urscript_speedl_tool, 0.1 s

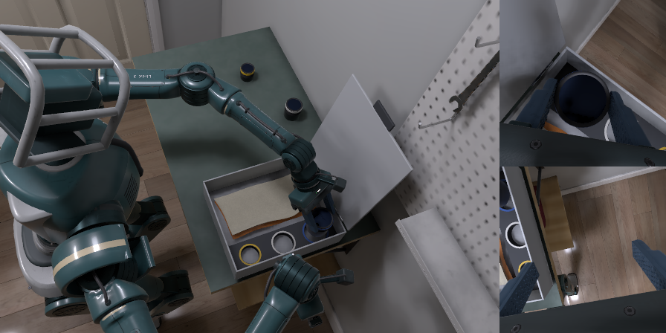R 181 913 203, 24 97 10, 36 1 -93, 110. L 259 1010 413, 41 82 -39, -69 0 -72, 59. Base. Camera 1119, 7 87 48, 100 -7 0

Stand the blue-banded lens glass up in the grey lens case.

speedl(in_tool([0.000, 0.000, 0.000, 0.00, 0.00, 0.00]), a=5) # right
rq_move(0) # right
speedl(in_tool([-0.010, 0.001, 0.028, 0.00, 0.00, 0.00]), a=5) # left
rq_move(145) # left
set_base([0.000, 0.000, 0.00])
